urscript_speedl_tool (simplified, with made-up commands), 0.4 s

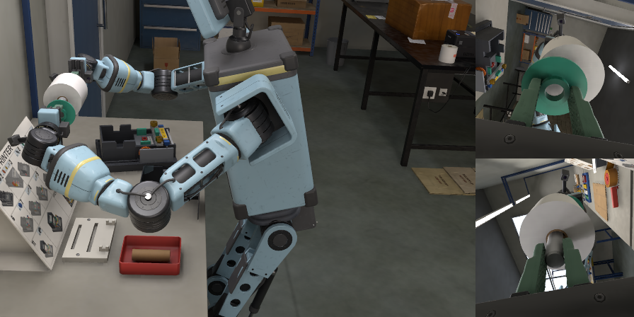R -458 586 1631, 6 -4 -100, 0 100 -4, 21. L -444 607 1441, -6 1 100, 0 -100 1, 35. Base. Camera 959, 3 44 90, 100 -7 0

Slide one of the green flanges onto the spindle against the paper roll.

right: speedl(in_tool([0.000, 0.000, 0.000, 0.00, 0.00, 0.00]), a=5)
right: rq_move(255)
left: speedl(in_tool([0.002, 0.054, 0.022, 0.04, 0.00, 0.00]), a=5)
left: rq_move(255)
set_base([0.000, 0.000, 0.000])
